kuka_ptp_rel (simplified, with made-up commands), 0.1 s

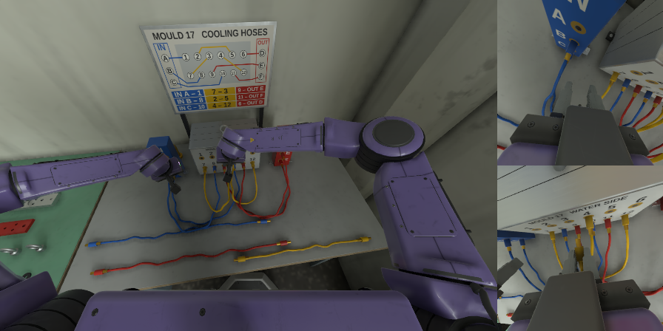R joints 104 9 69 90 65 66 -118, 543 82 1024, 39 21 -90, 14 -98 -17, 15. L joints 124 63 40 121 50 67 -110, 508 291 987, 40 7 -91, 40 -91 11, 31. Torso joints 828. Base. Head 0 52. Camera 125 0 1537, 62 0 -79, 0 -100 0

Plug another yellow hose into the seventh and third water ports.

R: PTP_REL {A1 -1.12, A2 -1.17, A3 -0.37, A4 -1.79, A5 -0.20, A6 -0.68, A7 -0.04}
R: GRIP(0.5)
L: PTP_REL {A1 3.27, A2 4.00, A3 -2.66, A4 1.47, A5 -2.62, A6 4.28, A7 -0.97}
